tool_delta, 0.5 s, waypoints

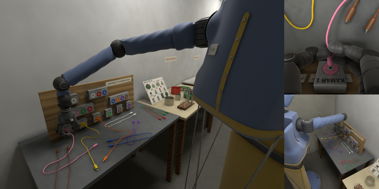R -497 553 818, -8 99 7, -71 -1 -71, 0, tips 0 -15 161, 15 2 160, -15 12 161. Base. Camera 610, 0 31 95, 100 0 0

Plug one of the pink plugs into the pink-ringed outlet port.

R486500501500501500500t500516489i500490493m500486492 B500500500
